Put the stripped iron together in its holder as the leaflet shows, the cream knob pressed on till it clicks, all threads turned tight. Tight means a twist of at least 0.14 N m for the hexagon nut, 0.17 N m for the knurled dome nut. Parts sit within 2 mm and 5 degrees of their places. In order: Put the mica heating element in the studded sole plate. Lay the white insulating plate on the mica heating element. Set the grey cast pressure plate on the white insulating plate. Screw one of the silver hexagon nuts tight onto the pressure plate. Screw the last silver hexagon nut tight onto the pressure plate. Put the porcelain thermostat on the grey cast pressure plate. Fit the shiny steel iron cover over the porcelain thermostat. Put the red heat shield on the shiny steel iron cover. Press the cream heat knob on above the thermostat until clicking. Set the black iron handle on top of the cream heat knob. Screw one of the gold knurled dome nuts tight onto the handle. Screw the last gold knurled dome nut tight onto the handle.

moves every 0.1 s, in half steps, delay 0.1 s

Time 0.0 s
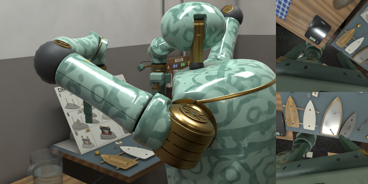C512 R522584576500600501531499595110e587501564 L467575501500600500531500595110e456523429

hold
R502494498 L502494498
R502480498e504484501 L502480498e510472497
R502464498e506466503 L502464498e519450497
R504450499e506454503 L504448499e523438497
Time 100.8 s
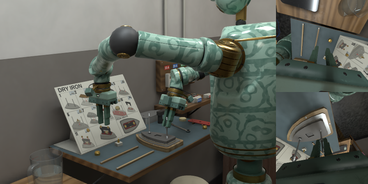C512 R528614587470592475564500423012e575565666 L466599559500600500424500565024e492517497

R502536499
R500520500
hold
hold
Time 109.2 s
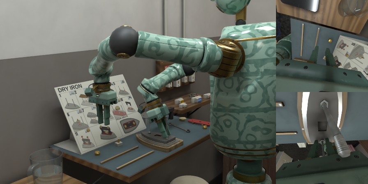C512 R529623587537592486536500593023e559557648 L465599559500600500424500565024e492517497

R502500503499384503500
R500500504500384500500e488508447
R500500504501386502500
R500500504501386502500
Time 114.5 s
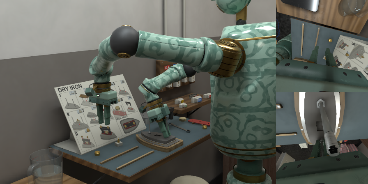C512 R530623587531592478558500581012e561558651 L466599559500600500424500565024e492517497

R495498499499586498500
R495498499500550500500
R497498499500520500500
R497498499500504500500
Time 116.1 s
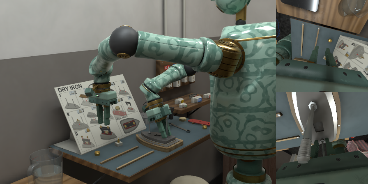C512 R529623587532592479554500584023e561558650 L465599559500600500424500565024e492517497

R503498505501384502500
R502500503501384502500
R499500503501384502500
R500500504501384502500e498514464
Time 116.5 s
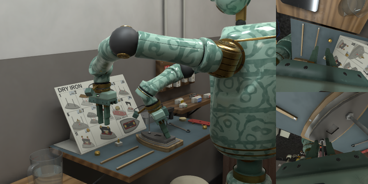C512 R530623588538592510474500597023e555557636 L465599559500600500424500565024e492517497

R500500504499386503500
R499500503498386501500
R497500502500384500500e512530505
R497500502501384502500
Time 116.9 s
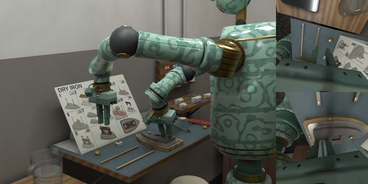C512 R529623589518592534411500545023e555561632 L466599559500600500424500565024e492517497

R497500502499386503500e532552528
R497500499498386501500
R497500499500384500500
R498502497501384502500
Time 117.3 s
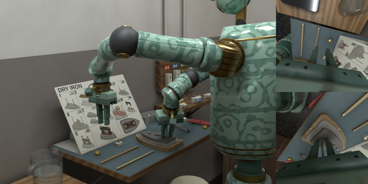C512 R528623589486592536407500464023e562571637 L466599559500600500424500565024e492517497

R496500498499384503500
R498500497499384503500
R498498497499384503500
R498498497499384503500
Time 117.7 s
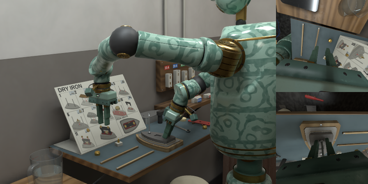C512 R528623588464592514464500407023e573580648 L466599559500600500424500565024e492517497

R500498496499382503500
R502498496499384503500e523474556
R501498497500396500500
R499498498498416501500
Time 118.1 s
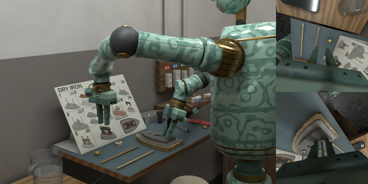C512 R528623587465592483545500411023e578575662 L466599559500600500424500565024e492517497

R501498497498450501500
R502498499
hold
hold
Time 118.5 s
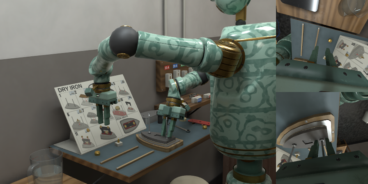C512 R528623587474592470576500435023e579572665 L465599559500600500424500565024e492517497

R500500500500500500486
hold
hold
hold
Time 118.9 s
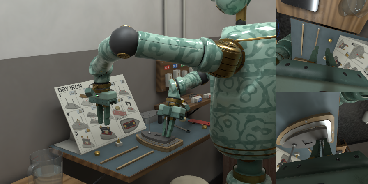C512 R528623587474592470576500435012e579572665 L466599559500600500424500565024e492517497

R501500502500508500500
R501500502502538499496
R499502503501572497500e497520479
R499502503501596497500
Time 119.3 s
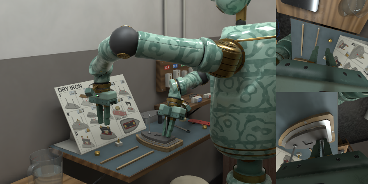C512 R528623587471592473568500427012e579572665 L466599559500600500424500565024e492517497

R502502503501610497500e482530448
R502502503499614498500
R501504502499616498500
R503504501499616498500
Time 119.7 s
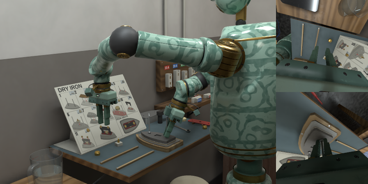C512 R527623588461592500500500400012e575578655 L465599559500600500424500565024e492517497

R503504501500616500500e463506424
R504504500499616498500e453478435
R505504497499616498500e439440447
R505504497499618498500
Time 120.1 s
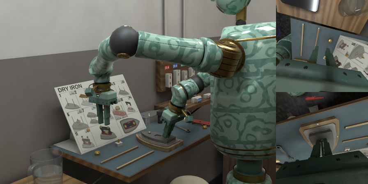C512 R528623589474592529426500433012e567577641 L466599559500600500424500565024e492517497

R505502497502618499500
R505502497500616500500
R504502495500616500500e481466479
R504502495500618500500
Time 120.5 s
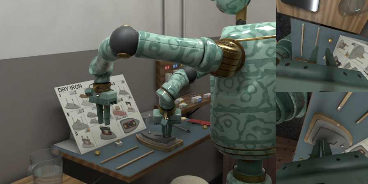C512 R529623589504592539400500510012e556562633 L466599559500600500424500565024e492517497

R503502494498618501500e497488502
R502502492498616501500
R500502493500616500500e505498529
R499500491500616500500
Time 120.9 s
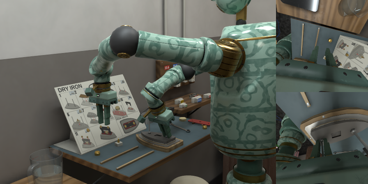C512 R530623589532592523441500581012e555558633 L466599559500600500424500565024e492517497

R498500492500618500500
R496500493500618500500
R494500494500616500500e531508570
R494500494500616500500
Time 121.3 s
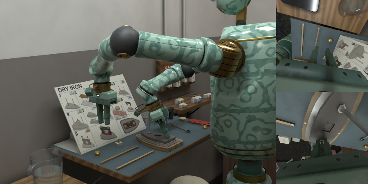C512 R530623588538592493520499598012e558558643 L466599559500600500424500565024e492517497

R493500495500614500500
R494498497499604498500
R495498499499586498500
R495498499500550500500
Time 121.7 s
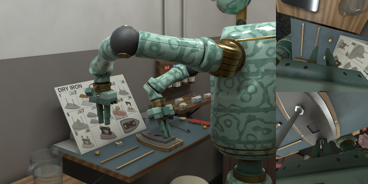C512 R530624587521592468584500554012e565559657 L466599559500600500424500565024e492517497

R496498500500520500500
hold
hold
R500500500500500500500
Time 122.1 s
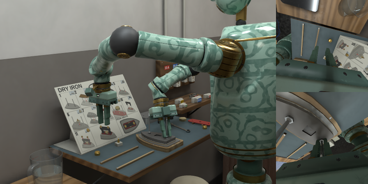C512 R529624587513592464594499533012e568559661 L466599559500600500424500565024e492517497

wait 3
R500500500500500500511
hold
R500498500500496500500
R500498500499468503500
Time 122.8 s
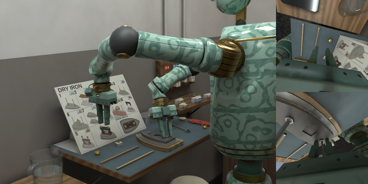C512 R529624587514592464594499533023e568559661 L465599559500600500424500565024e492517497

R500498500499434503500
R503500501498406501500
R503498501500392500500
R504498502501386502500
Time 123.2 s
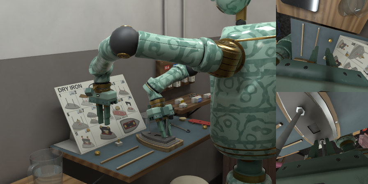C512 R529624587526592471573500568023e563559655 L466599559500600500424500565024e492517497

R504500502499384503500
R504502502498384501500
R502500503500384500500e483506438
R500500504501384502500
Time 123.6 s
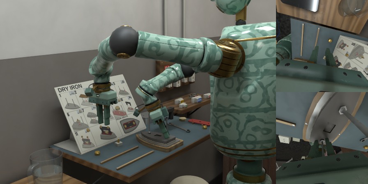C512 R530624588539592500499501600023e556558640 L466599559500600500424500565024e492517497

R500500504501384502500
R500500504499386503500
R499500503499386503500e507522492
R498500504501384502500
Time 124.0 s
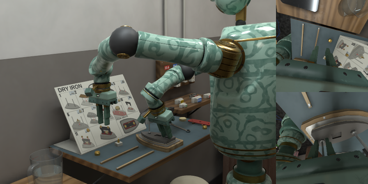C512 R529624589526592529425500566023e555559632 L465599559500600500424500565024e492517497

R497500502500384500500e520540511
R497500502500386500500
R497500499498386501500
R497500499499384503500e551568540
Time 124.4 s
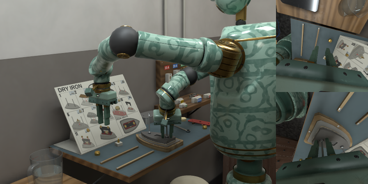C512 R528624589496592538401500488023e559567634 L465599559500600500424500565024e492517497

R496500498499384503500
R498500497501384502500
R498500497501384502500
R498500497498384501500
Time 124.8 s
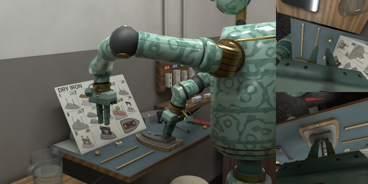C512 R528623588469592522442500419023e570580644 L466599559500600500424500565024e492517497

R498498497498384501500
R498498497499384503500
R500498496499384503500
R501498497498392501500
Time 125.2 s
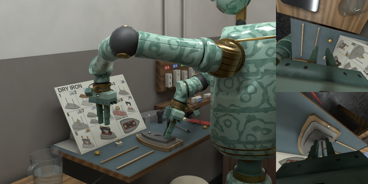C512 R528624587462592492521500402023e577577658 L466599559500600500424500565024e492517497

R502498499498408501500
R502498499498444501500
R501498497498478501500
hold
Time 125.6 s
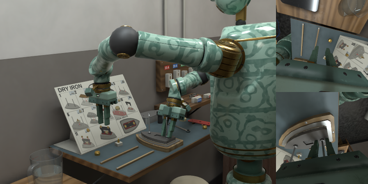C512 R528623587474592471575500433023e579572665 L465599559500600500424500565024e492517497

hold
R501500502500500500486
hold
hold
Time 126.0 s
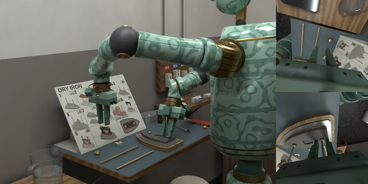C512 R528623587474592470576500435018e579572666 L466599559500600500424500565024e492517497

R500500500
R500500500502504499500
R500500500502532499496
R499502503501566497500e499520482
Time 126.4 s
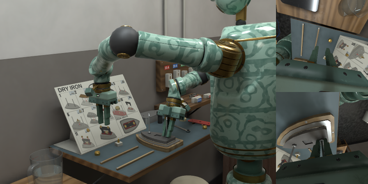C512 R528623587474592471574500433012e579571665 L466599559500600500424500565024e492517497

R499502503499592498500
R499502503499608498500
R501502502501614497500e474530436
R501502502501616497500
